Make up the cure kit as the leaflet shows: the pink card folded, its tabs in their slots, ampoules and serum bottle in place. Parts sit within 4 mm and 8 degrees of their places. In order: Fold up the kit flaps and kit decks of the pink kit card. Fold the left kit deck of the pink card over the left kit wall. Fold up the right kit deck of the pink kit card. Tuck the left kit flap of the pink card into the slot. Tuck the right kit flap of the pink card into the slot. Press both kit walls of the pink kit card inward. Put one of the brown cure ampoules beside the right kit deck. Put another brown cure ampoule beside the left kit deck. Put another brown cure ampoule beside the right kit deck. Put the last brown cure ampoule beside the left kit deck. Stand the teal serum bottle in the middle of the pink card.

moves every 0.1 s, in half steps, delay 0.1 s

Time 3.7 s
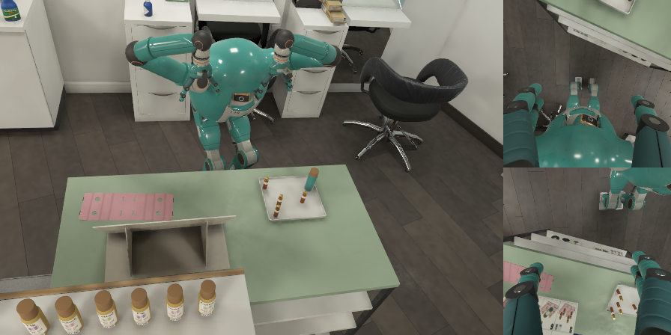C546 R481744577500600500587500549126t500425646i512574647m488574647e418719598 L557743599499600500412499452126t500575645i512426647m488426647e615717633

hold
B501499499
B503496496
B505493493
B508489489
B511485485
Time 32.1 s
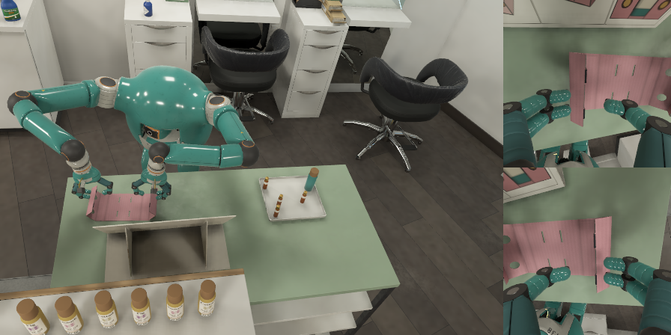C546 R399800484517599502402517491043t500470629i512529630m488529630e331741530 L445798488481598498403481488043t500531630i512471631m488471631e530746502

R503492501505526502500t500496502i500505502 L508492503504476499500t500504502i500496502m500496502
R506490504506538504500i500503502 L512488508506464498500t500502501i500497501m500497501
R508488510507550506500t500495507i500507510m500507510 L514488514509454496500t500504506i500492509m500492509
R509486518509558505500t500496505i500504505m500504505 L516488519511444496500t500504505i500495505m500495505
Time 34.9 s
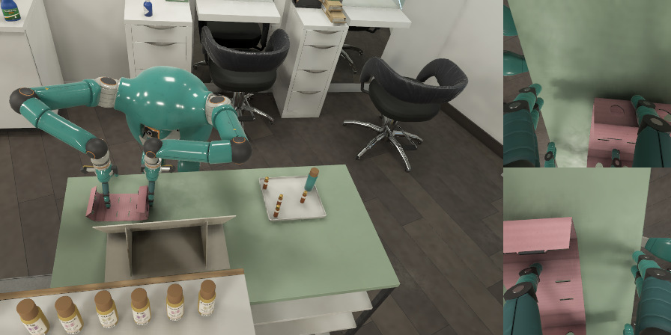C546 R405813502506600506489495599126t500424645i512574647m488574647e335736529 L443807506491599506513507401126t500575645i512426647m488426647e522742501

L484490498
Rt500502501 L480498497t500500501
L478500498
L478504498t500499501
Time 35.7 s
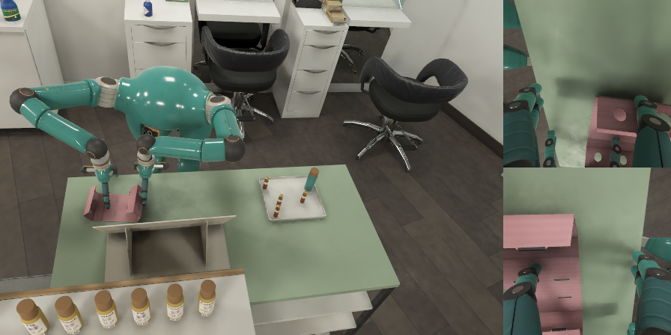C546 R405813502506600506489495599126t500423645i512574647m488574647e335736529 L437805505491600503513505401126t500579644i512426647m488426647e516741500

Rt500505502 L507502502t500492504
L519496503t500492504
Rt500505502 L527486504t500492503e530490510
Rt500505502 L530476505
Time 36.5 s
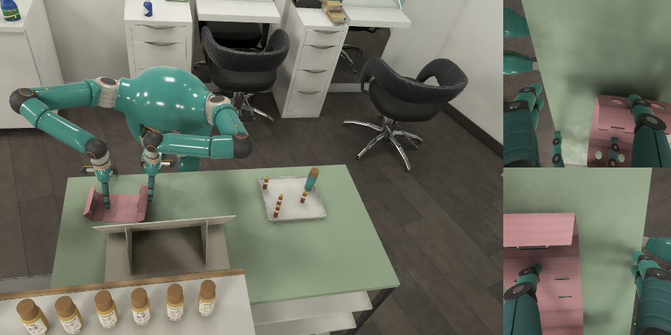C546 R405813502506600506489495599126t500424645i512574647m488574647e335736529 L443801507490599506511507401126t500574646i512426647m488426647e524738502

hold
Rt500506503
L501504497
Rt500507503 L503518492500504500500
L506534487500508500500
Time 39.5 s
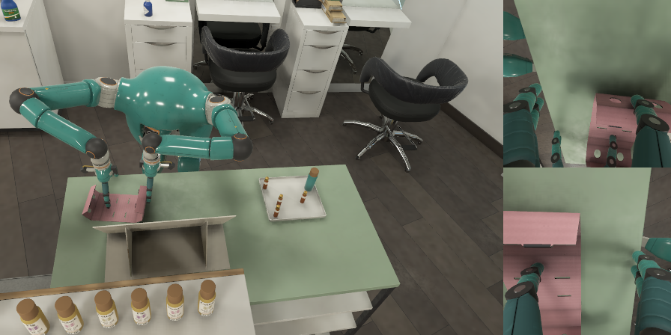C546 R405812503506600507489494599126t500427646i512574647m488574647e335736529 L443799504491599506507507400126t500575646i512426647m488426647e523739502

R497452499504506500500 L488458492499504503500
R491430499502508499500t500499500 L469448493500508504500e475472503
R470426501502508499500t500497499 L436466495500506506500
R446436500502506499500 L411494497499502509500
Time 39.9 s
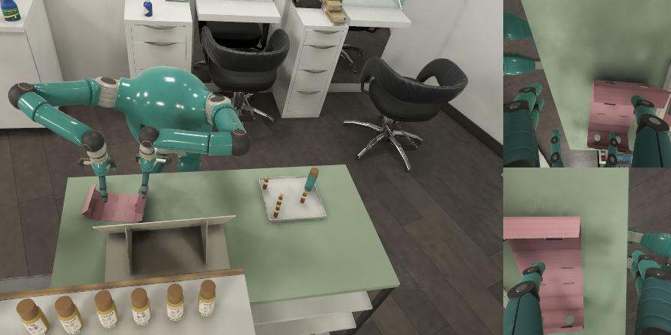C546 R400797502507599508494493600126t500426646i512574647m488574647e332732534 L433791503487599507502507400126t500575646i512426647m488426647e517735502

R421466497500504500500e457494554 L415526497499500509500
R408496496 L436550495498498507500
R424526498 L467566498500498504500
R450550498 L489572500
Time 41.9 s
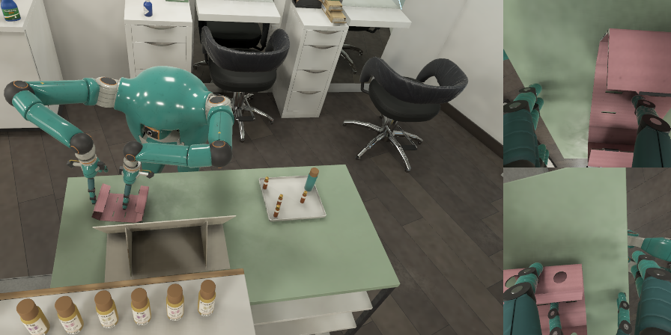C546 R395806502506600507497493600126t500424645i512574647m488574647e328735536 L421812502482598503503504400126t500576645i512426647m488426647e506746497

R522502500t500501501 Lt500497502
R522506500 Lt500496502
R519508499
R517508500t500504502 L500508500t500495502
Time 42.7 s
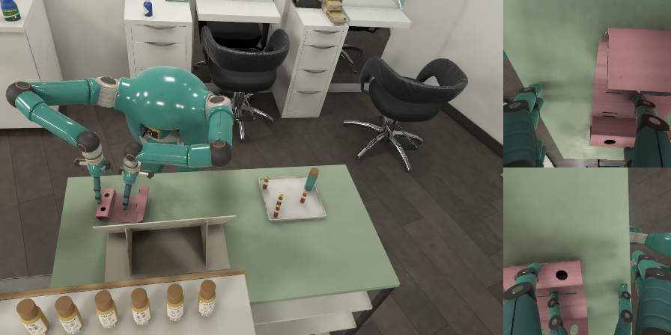C546 R398806502506600505497495600126t500424645i512574647m488574647e330734534 L421812502482598503503504400126t500576645i512426647m488426647e506746497

R472488500t500507503
R470478499 Lt500493503
R476480499
R487488499t500498499
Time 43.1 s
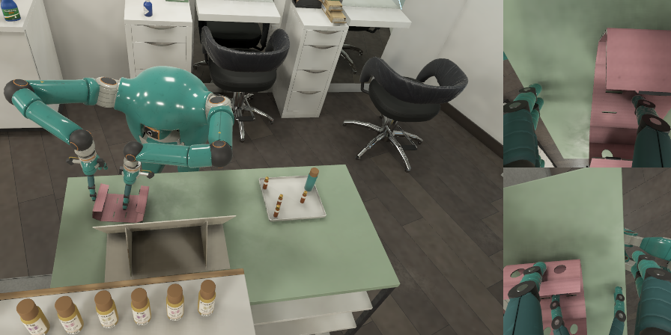C546 R393802502507600507496493600126t500429647i512574647m488574647e327734538 L421812502482598503503504400126t500576645i512426647m488426647e506746497

Rt500496498
hold
hold
R497500499500498500500 L501496502t500493503
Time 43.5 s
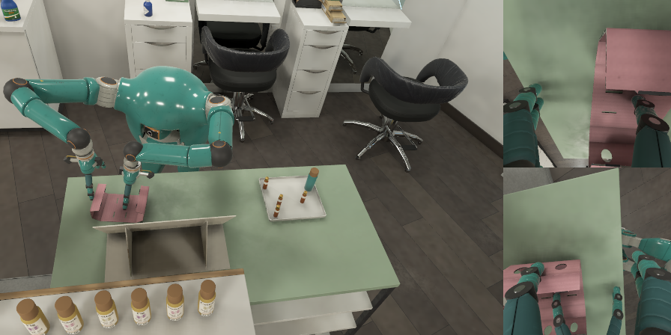C546 R393802502506599508496493600126t500426646i512574647m488574647e327734539 L421812502482598503503504400126t500576645i512426647m488426647e506746497

R497500497 L499482503
L498454501t500494502
L502428499502498499500t500501499
L515416500t500505498
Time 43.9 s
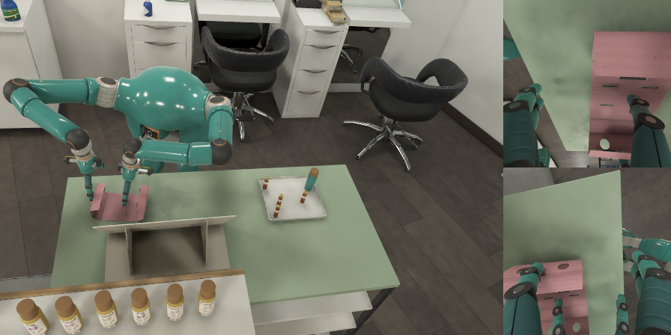C546 R392801502506599508495493600126t500426646i512574647m488574647e326734539 L422800503483598505503506400126t500570647i512426647m488426647e506741498

L532420500503498497500e528452517
L563448503502500493500e550466517
Re503494501 L588486504501500491500t500502499e568488514
L590516505503500490500
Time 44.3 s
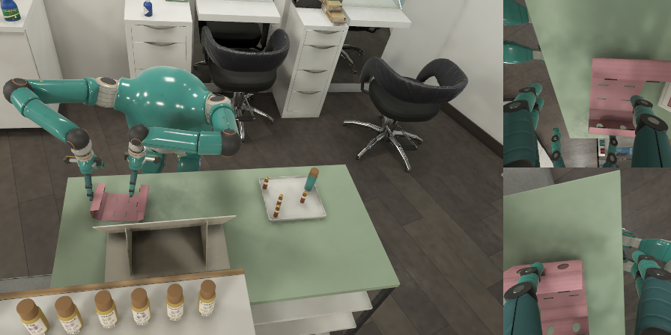C546 R392802502506599508495493600126t500426646i512574647m488574647e327734539 L434791503486599506504506400126t500574646i512426647m488426647e517735502

L574532503503500490500
L539544502
R500500500 L507544502
R511498500 L487524499499500498500
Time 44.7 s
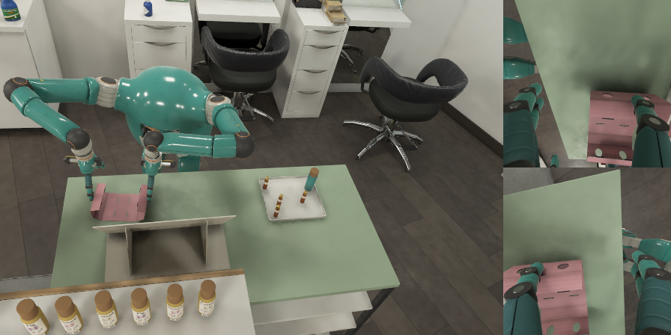C546 R393801502506599508495493600126t500426646i512574647m488574647e327733539 L444800504491599507504507400126t500575645i512426647m488426647e524739503

R522496500 L476504499
R530496501 L467496498
R533498502 L462496498
R532500500t500499500 L462500498
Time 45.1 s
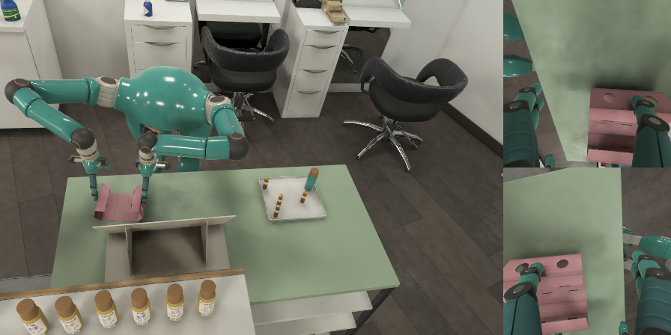C546 R398801502506600508495493600126t500426646i512574647m488574647e330733535 L438800503491599506504507400126t500575645i512426647m488426647e517739501

R532504500 L465504499
R529506502 L471508498
R522508502 L476510499
R515508500 L482510498
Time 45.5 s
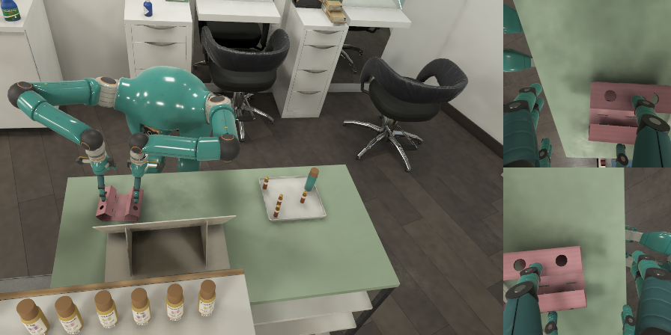C546 R404802502506600507495493600126t500424645i512574647m488574647e334732531 L431801503491599506505507400126t500575645i512426647m488426647e511739499

R511506500t500501500 L489508500
L494506500t500499501
Rt500501500
hold
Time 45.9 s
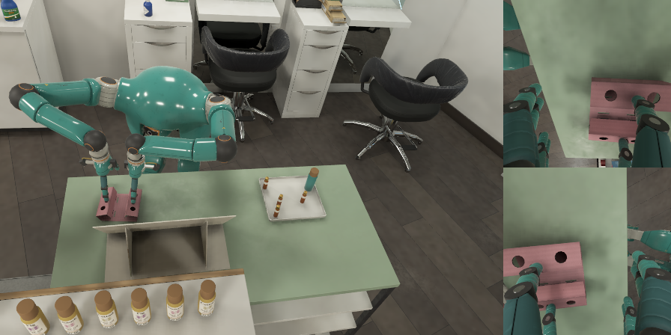C546 R406802502506600507495493600126t500425645i512574647m488574647e335733530 L429802503491599506505507400126t500575646i512426647m488426647e509740499

R500502500
Rt500501501 Lt500499500
hold
hold
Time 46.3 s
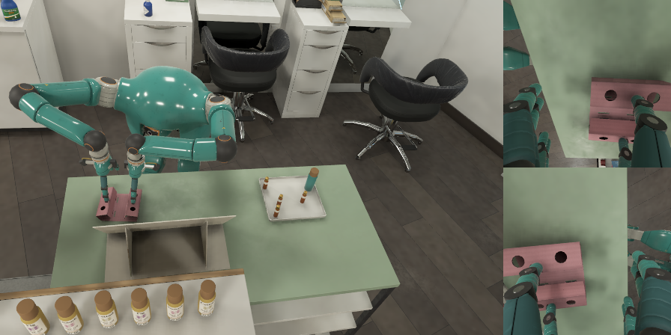C546 R406803502506600507495493600126t500425646i512574647m488574647e335733530 L429802503491599506504506400126t500575646i512426647m488426647e509740499

Rt500501500 Lt500499500
hold
hold
Rt500501500 L498502501
hold
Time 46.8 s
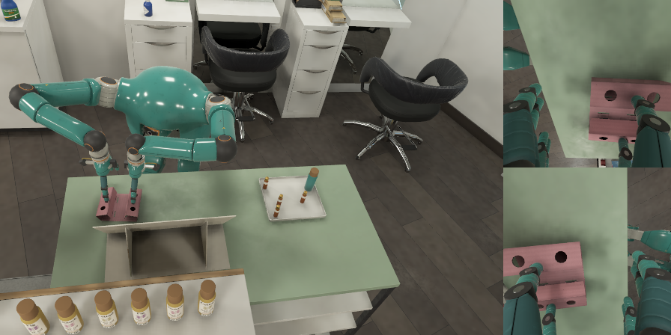C546 R406803502506600507495493600126t500425645i512574647m488574647e335733530 L429802503491599506504507400126t500575645i512426647m488426647e509740499

L500504500
Rt500502501 L500504500
hold
L500504500
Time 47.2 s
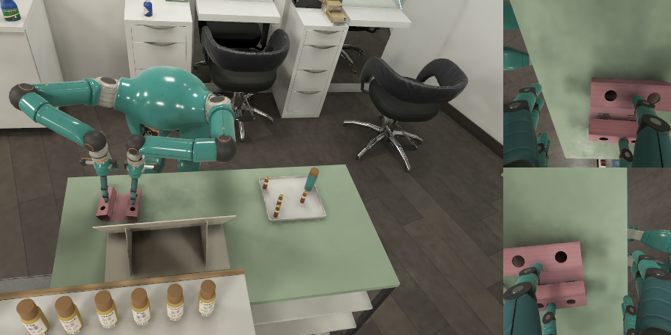C546 R406803502506600507495493600126t500425645i512574647m488574647e335733530 L429803503491599506504506400126t500575645i512426647m488426647e509740499

Lt500498501
L500504500
hold
L500504500
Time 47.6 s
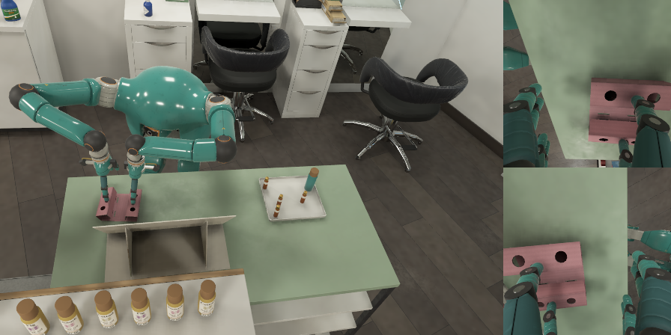C546 R406803502506600507495493600126t500426646i512574647m488574647e335733530 L429803503491599506504506400126t500575646i512426647m488426647e509741499

L500506500
Rt500501501 L500506500
hold
hold
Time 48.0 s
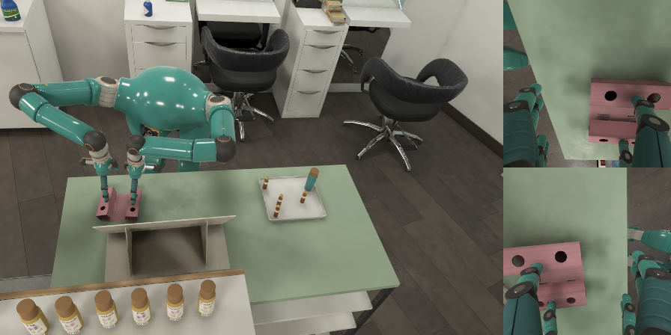C546 R406803502506600507495493600126t500426646i512574647m488574647e335733530 L429803503491599505504506400126t500575645i512426647m488426647e509741499

R490496502502496499500
R481490501500494500500t500500499
R477490501500496500500
R476492499 L500502500
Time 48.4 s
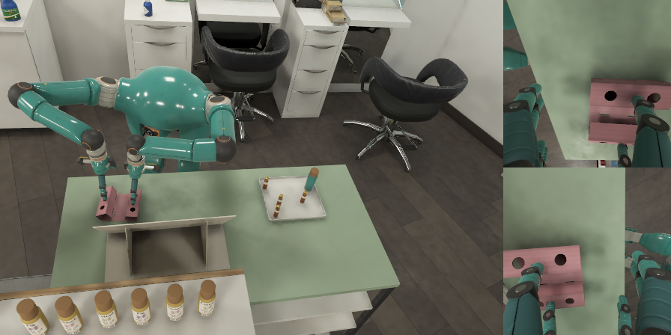C546 R402801503506600508492493599126t500426646i512574647m488574647e333733533 L429803503491599505504505400126t500575645i512426647m488426647e509741499

R473498498e487496516 L500492504503498501500
R471504497 L504482509503494501500
R471512498 L523484508
R473518498t500499500 L543494505t500501500
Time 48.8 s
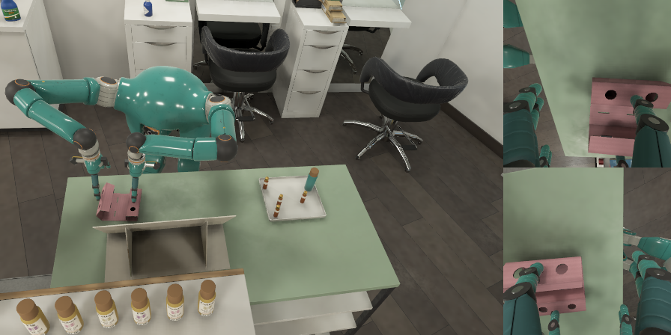C546 R395802502507599508492493599126t500426645i512574647m488574647e329733536 L433801504490599506507506400126t500574646i512426647m488426647e512739500

R482520498 L544510502
R489522500 L533524502
R497520499 L513526501e509506501
R502516499 L498520501
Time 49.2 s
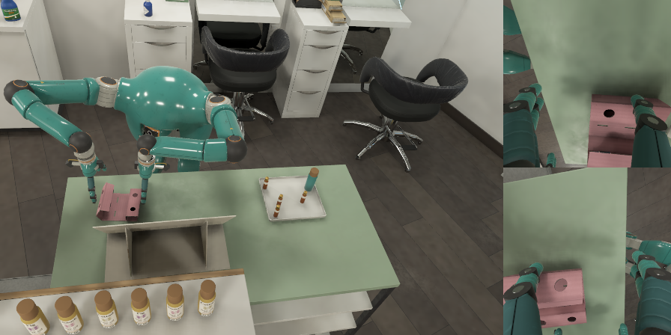C546 R394807502507599508492492599126t500425645i512574647m488574647e327735537 L438805505490599506507507400126t500575646i512426647m488426647e518741500

R506510500 L489512500
R511504500 L491504499
R513500501 L496500500
R513500501 L497500499
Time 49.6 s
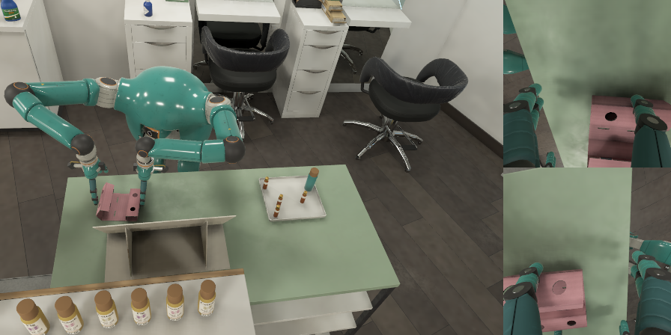C546 R396808502506599508492492599126t500425645i512574647m488574647e329736535 L437806505490599506507507400126t500575646i512426647m488426647e516741500

R515500500
R518500502 L496500501
R516498502
R513500501t500501501 L496500500500502500500t500500499
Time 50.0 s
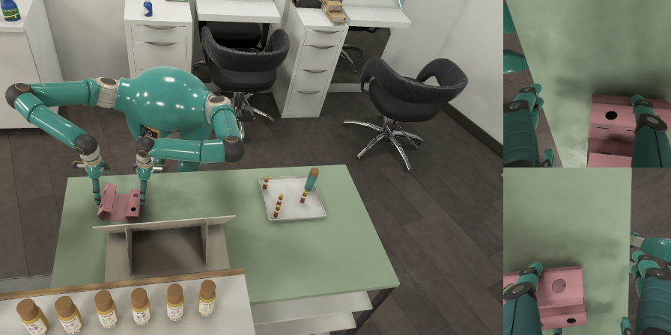C546 R398807502506600508493493600126t500424645i512574647m488574647e330736534 L437806505491599506508507401126t500575646i512426647m488426647e516741500

hold
R506502500t500502501
hold
hold
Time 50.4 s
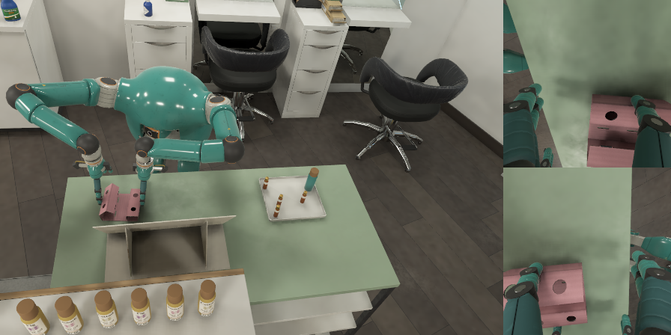C546 R399807502506600507493493600126t500425645i512574647m488574647e331735533 L436806504491599506508507401126t500575645i512426647m488426647e516741500

hold
R507502502
R510502503
R509502501t500502501 Lt500500501
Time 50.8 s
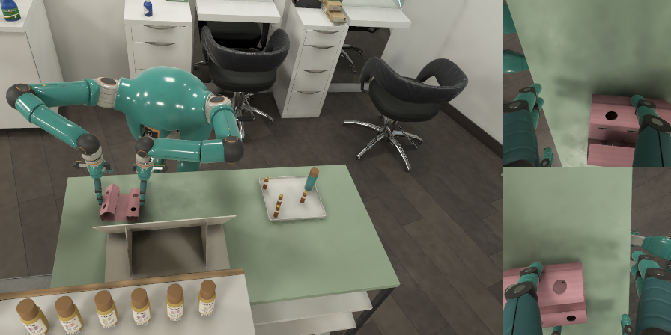C546 R400807502506600507493493600126t500425645i512574647m488574647e331735533 L436806504491599506508507401126t500575645i512426647m488426647e516741500

R509502501
hold
hold
Lt500499500
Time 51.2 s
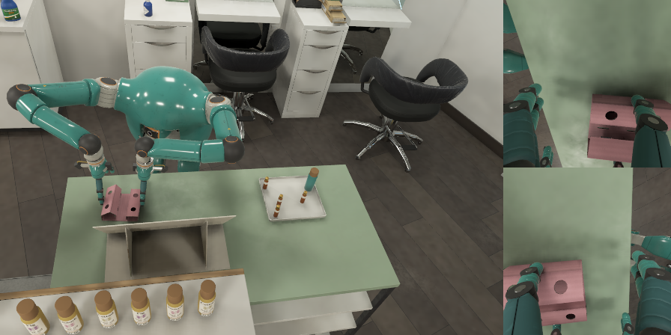C546 R401807502506600507493493600126t500425646i512574647m488574647e332735532 L436806504491599506508507401126t500575646i512426647m488426647e516741500

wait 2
R496502501 L501498502
R492500501502496499500e498494505 L506498504
R487492499t500502500 L510492504
R485484500t500501500 L513486501500500500500
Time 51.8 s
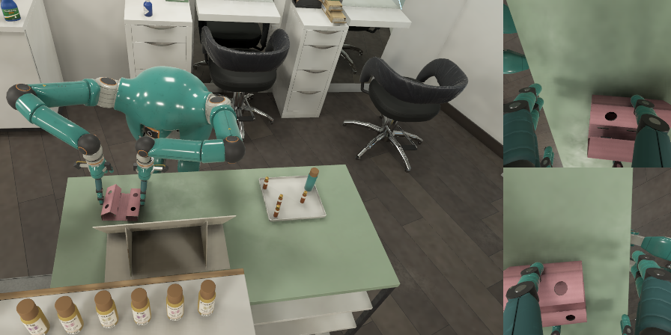C546 R399807502507599508492493599126t500427646i512574647m488574647e331734534 L438805505491599506507507400126t500575646i512426647m488426647e517741500

R494474500t500499500 L502478499
R504464500 L487474499
R520468501t500499500 L460480497
R531478503 L442494495
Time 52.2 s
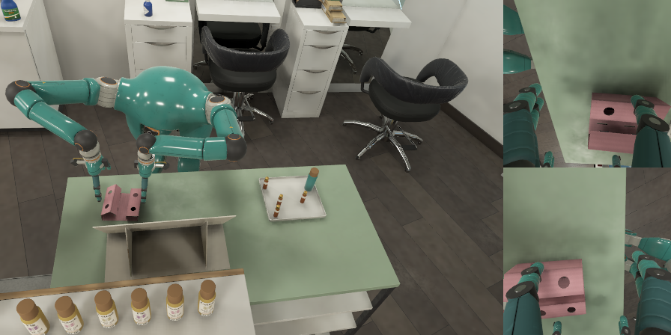C546 R400800502507599508491493599126t500426646i512574647m488574647e331732534 L434801505491599506508507401126t500575646i512426647m488426647e514738500

R533490502 L455506496
R529502502 L480514497
R522508502 L494514500
R513508501 L498508501
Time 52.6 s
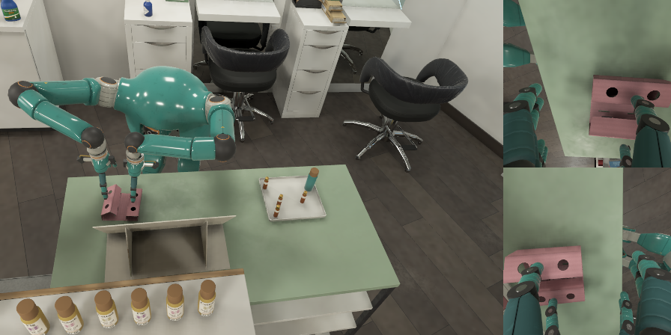C546 R406799503506599508491492599126t500426646i512574647m488574647e335731531 L428803504491599506508507401126t500575646i512426647m488426647e508740499

R506508500
R504508500 L500502500
R504510500t500500499
R502510499
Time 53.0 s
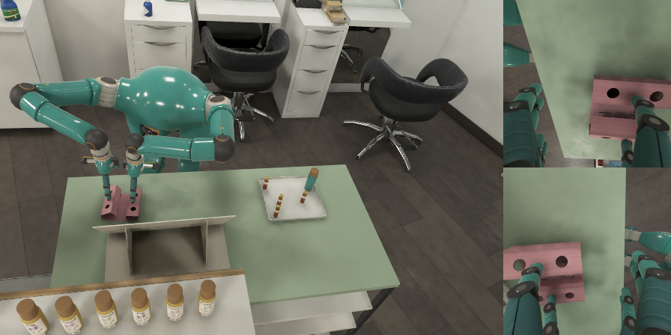C546 R407801503506599508491492599126t500425646i512574647m488574647e336732530 L428803504491599506508506401126t500575645i512426647m488426647e508740499

R502508499
R500506500t500499500 Lt500501500
R500504500
hold
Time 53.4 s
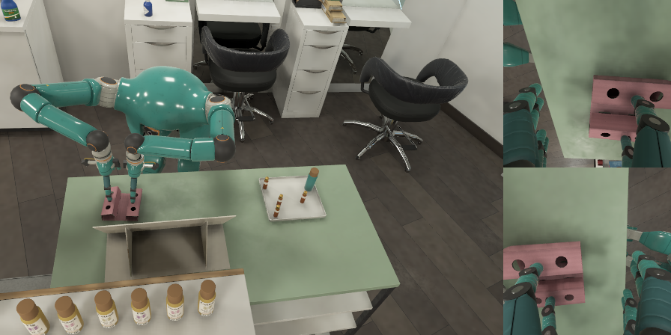C546 R408803503506599508491493599126t500425645i512574647m488574647e336733529 L428803504491599506508506400126t500576645i512426647m488426647e508740499

R500502500
Lt500499500
hold
Rt500501500
